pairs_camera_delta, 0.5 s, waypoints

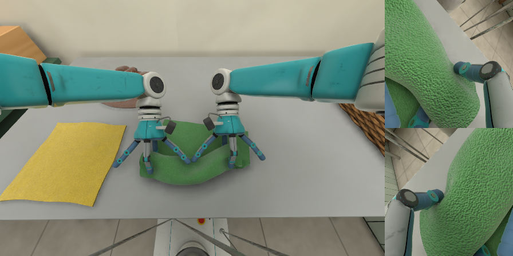R 100 93 376, 3 100 2, -3 -2 100, 22, tips 0 -17 123, 94 0 110, 0 18 123, -93 0 111. L -108 106 369, 4 100 2, 3 2 -100, 20, tips 0 17 123, 96 0 108, 0 -16 123, -96 0 109. Base. Head 0 54. Camera 395, 0 -58 -81

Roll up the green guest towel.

R: position x=+0 y=-27 z=+17 rotation rx=+10.6 ry=+0.0 rz=-0.2 grip=+9 thumb thumb_x=+0 thumb_y=-5 thumb_z=+0 index index_x=+1 index_y=+0 index_z=-2 middle middle_x=+0 middle_y=+4 middle_z=+0 ring ring_x=-3 ring_y=+0 ring_z=-3 | L: position x=-2 y=-27 z=+17 rotation rx=+10.3 ry=-0.6 rz=+0.9 grip=+10 thumb thumb_x=+0 thumb_y=+5 thumb_z=+0 index index_x=+0 index_y=+0 index_z=+0 middle middle_x=+0 middle_y=-6 middle_z=+0 ring ring_x=-1 ring_y=+0 ring_z=+0 | base forward=+0 left=+0 turn_left=+0.0 | head pan=+0.2 tilt=-0.6
